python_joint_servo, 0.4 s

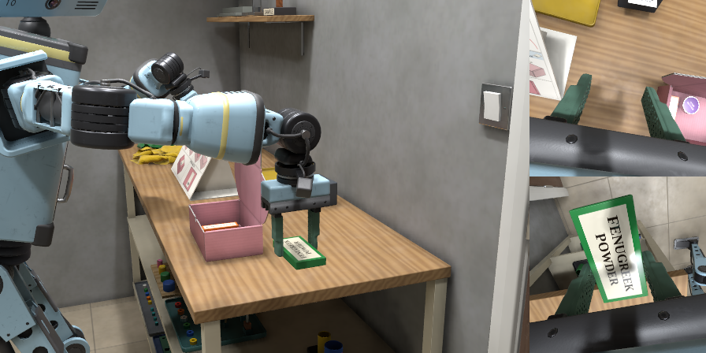R joints 118 79 -111 77 94 -82 90, 426 -623 182, 1 0 -100, -100 6 -1, 54. L joints 80 33 -56 117 48 -102 59, 514 140 263, 52 -5 -85, -10 -99 0, 60. Torso joints 482. Base. Camera 4 -1472 572, 38 89 -27, 92 -40 -2
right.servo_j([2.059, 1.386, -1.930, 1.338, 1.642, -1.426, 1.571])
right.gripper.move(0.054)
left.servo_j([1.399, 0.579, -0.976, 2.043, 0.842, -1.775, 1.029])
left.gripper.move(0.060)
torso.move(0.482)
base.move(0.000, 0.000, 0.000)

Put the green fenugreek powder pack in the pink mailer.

right.servo_j([2.062, 1.386, -1.929, 1.345, 1.638, -1.430, 1.578])
right.gripper.move(0.044)
left.servo_j([1.396, 0.585, -0.974, 2.045, 0.843, -1.771, 1.026])
base.move(-0.018, -0.045, -0.101)
